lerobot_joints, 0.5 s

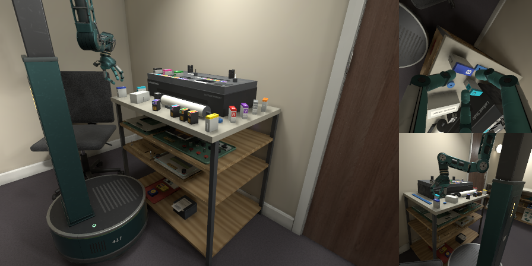R joints -55 -2 102 13 -109 52, 273 247 894, 41 7 -91, 91 9 41, 43, tips 0 -29 152, 26 15 152, -26 15 153. Torso joints 829. Base. Camera -183 -1149 1107, 58 71 -38, 78 -63 2
{"j1.pos": -55.5, "j2.pos": -1.9, "j3.pos": 102.0, "j4.pos": 13.4, "j5.pos": -108.9, "j6.pos": 51.9, "grip.pos": 29, "thumb_x.pos": 0.0, "thumb_y.pos": -29.4, "thumb_z.pos": 152.4, "index_x.pos": 25.9, "index_y.pos": 14.9, "index_z.pos": 152.2, "middle_x.pos": -25.7, "middle_y.pos": 14.8, "middle_z.pos": 152.8, "t1.pos": 829.2, "forward.pos": 0.0, "left.pos": 0.0, "turn_left.pos": 0.0}

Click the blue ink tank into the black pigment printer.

{"j1.pos": -53.5, "j2.pos": 1.2, "j3.pos": 96.5, "j4.pos": 15.3, "j5.pos": -110.8, "j6.pos": 51.1, "grip.pos": 29, "thumb_x.pos": 0.0, "thumb_y.pos": -29.5, "thumb_z.pos": 152.4, "index_x.pos": 25.7, "index_y.pos": 14.3, "index_z.pos": 152.2, "middle_x.pos": -25.6, "middle_y.pos": 15.2, "middle_z.pos": 152.8, "t1.pos": 829.2, "forward.pos": -0.1, "left.pos": 0.0, "turn_left.pos": 0.0}
